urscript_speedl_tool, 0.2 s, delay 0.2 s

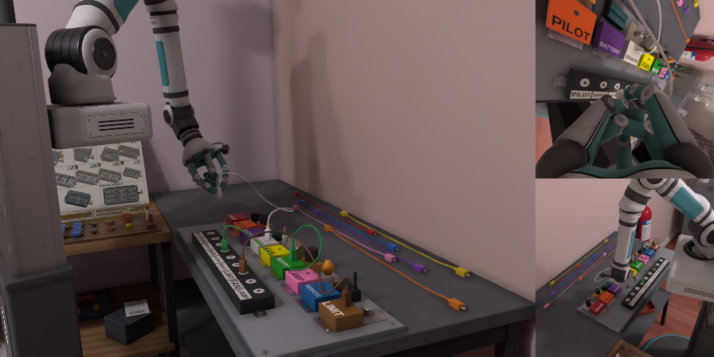R -149 278 1301, 43 77 -48, -24 -41 -88, 15, tips 0 11 131, 12 -5 146, -13 -19 86, -8 10 146, 14 8 112. Base. Camera 445, -1 19 98, 100 4 0

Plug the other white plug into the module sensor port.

speedl(in_tool([-0.074, -0.078, 0.106, -0.19, 0.02, -0.15]), a=5)
rq_move(235)
set_thumb([0.000, 0.000, 0.000])
set_index([0.000, 0.000, 0.000])
set_middle([0.000, 0.000, 0.000])
set_ring([0.000, 0.000, 0.000])
set_little([0.000, 0.000, 0.000])
set_base([0.000, 0.000, 0.00])
